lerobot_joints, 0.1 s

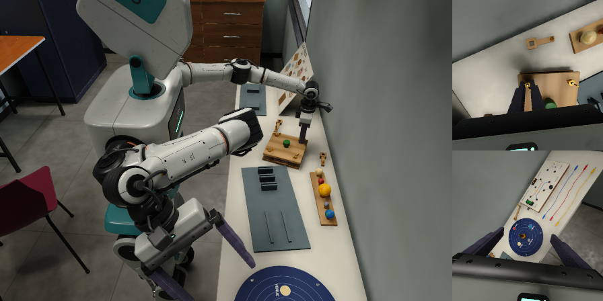R joints 109 -14 60 133 88 111 -51, 312 -464 403, 55 -15 -82, -78 -42 -45, 128. L joints 76 36 -88 42 -93 77 -6, 602 394 57, 1 1 -100, -22 -98 -1, 14. Torso joints 398. Base. Camera 351 -745 986, -6 74 -67, 100 8 -1
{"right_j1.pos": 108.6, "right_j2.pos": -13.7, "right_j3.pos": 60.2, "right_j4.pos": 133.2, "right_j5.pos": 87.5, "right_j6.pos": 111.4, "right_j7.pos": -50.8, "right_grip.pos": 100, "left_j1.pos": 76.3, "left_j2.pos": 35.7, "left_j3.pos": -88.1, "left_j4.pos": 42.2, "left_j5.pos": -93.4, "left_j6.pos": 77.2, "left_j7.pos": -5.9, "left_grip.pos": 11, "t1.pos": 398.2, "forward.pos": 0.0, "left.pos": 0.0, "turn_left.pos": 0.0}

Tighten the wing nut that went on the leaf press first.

{"right_j1.pos": 108.6, "right_j2.pos": -13.7, "right_j3.pos": 60.2, "right_j4.pos": 133.3, "right_j5.pos": 87.6, "right_j6.pos": 111.3, "right_j7.pos": -50.8, "right_grip.pos": 100, "left_j1.pos": 76.3, "left_j2.pos": 35.7, "left_j3.pos": -88.1, "left_j4.pos": 42.3, "left_j5.pos": -93.4, "left_j6.pos": 77.2, "left_j7.pos": -5.8, "left_grip.pos": 31, "t1.pos": 398.3, "forward.pos": 0.0, "left.pos": 0.1, "turn_left.pos": 0.0}
